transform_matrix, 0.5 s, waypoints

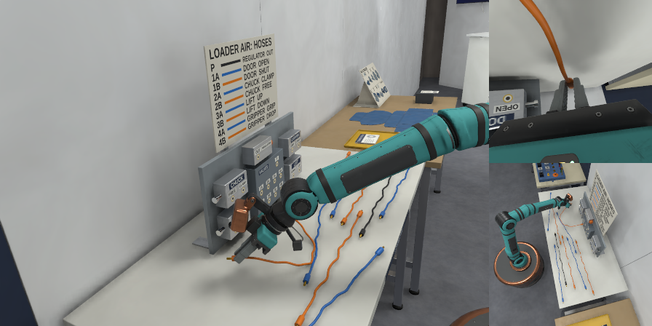R 677 566 67, 53 48 -70, -66 75 0, 13. Camera 63 1135 650, 66 -66 -36, -73 -68 -8
matrix: -0.526 -0.664 0.532 0.677 -0.463 0.748 0.477 0.566 -0.714 0.005 -0.700 0.067; gripper: 0.013

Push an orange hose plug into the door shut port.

matrix: -0.673 -0.285 0.682 0.719 -0.202 0.958 0.201 0.412 -0.711 -0.002 -0.703 0.069; gripper: 0.000
